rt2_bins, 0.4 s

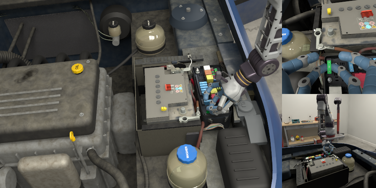R 733 -222 2, 68 6 -73, -1 -100 -9, 38, tips 18 -27 131, 18 27 131, -18 10 146, -18 -9 146. Camera 923 535 889, 5 -70 -72, -99 4 -11

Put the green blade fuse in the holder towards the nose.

0 128 128 131 128 128 128 179 128 128 128 128 128 128 128 128 128 128 128 128
